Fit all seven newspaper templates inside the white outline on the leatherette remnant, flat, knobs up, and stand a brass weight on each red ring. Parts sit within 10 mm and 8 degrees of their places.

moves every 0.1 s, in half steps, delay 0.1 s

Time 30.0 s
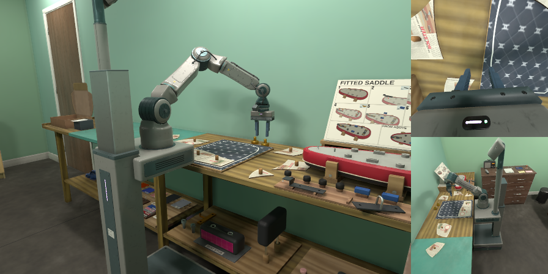C513 R570579598500600501414500551042e493480610

R521504508503500499500 B500500500
R546510515505500496500
R572518523509498494500
R586522531512498494500
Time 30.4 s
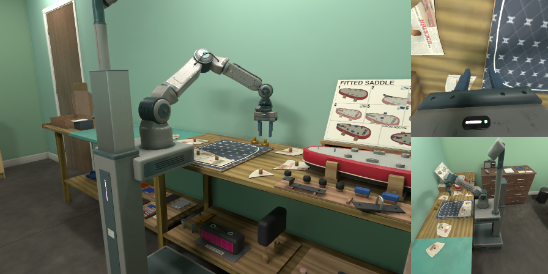C513 R576580600502600503414500551042e496482610

R595522532512498494500
R598524534513498492500
R596522533513498492500
R590522531513498492500
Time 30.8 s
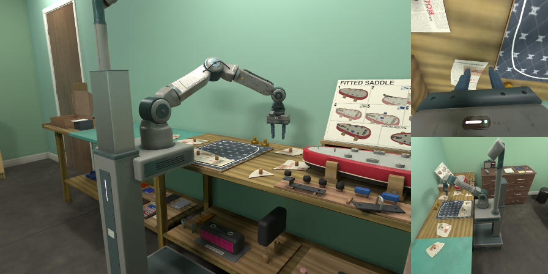C513 R595585607506599512413499550042e509493606

R577518526510500492500
R561514521509500494500
R536506515
hold
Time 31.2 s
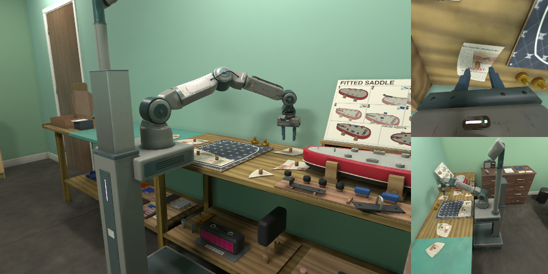C513 R611589612510598519413499549042e520507599

R502500501
hold
R500504500
R504526505
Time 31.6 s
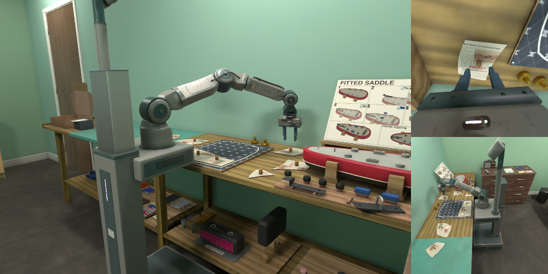C513 R611589612510598519413500549042e521507599

R506550512
R510564514
R508560513
R504544508
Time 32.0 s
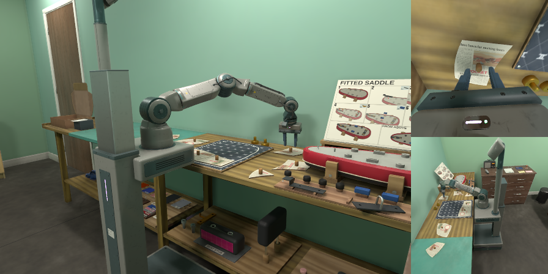C513 R612599615510598519413499549042e523513599

R502528504
R503512502
R502504501
hold
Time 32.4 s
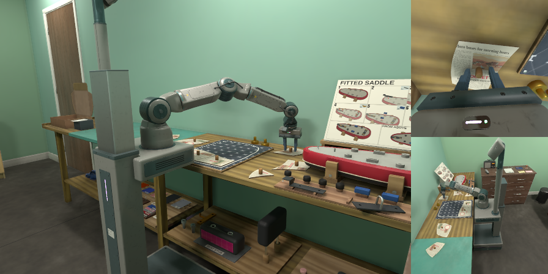C513 R613604616510598519413500549042e524518598

hold
R499500502501500498460
R500500500501500498460
R500498500500500500466
R500498500
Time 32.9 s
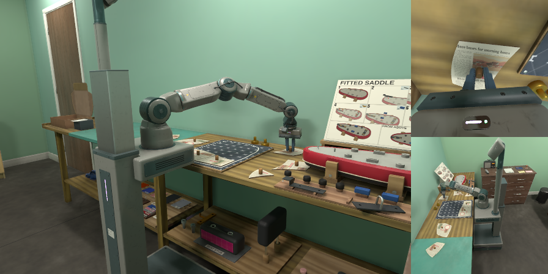C513 R613604616511597519413500549016e524517599

R500494500
R498474499500496500500e494490505
R496450502500490500500
R482436509500466500500
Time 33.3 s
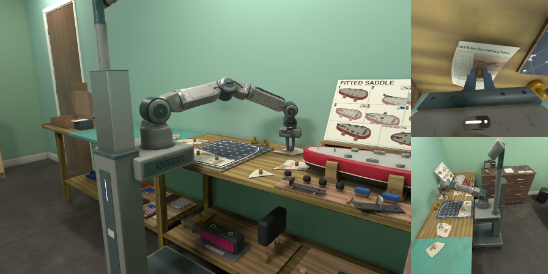C513 R613602615510598519413500549015e524517599

R463436518500440500500
R443450529500424500500
R428468537500420500500
R420484542499420502500
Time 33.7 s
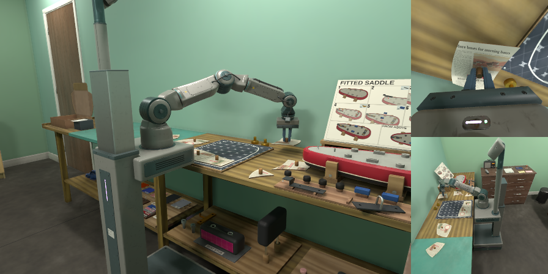C513 R604589620502598522400501507015e518504601

R418492541499422502500
R418496541499422502500
R418498541500420500500
R419500539500420500500e465474526
